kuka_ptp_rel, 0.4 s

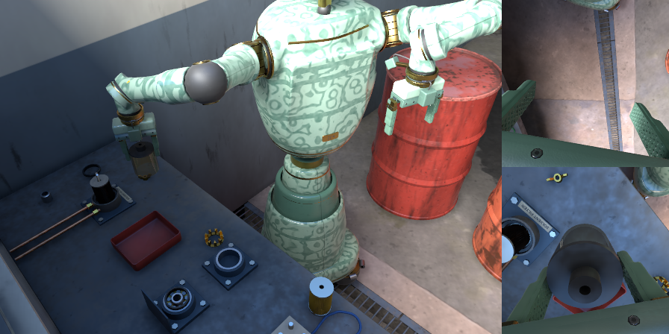R joints 119 29 90 122 55 82 17, 66 -581 199, 0 0 -100, 17 99 0, 72. L joints 122 21 -97 100 -100 108 -137, 406 56 328, 0 0 -100, 0 100 0, 110. Torso joints 340. Base. Camera 1078 -598 958, -71 24 -66, 37 93 -5

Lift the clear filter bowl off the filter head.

R: PTP_REL {A1 -7.68, A2 2.73, A3 16.80, A4 2.36, A5 18.38, A6 -9.72, A7 -2.83}
R: GRIP(62.1)
L: PTP_REL {A1 -0.31, A2 0.20, A3 0.05, A4 0.15, A5 -0.22, A6 -0.05, A7 0.01}
SET_torso({t1 1.3})
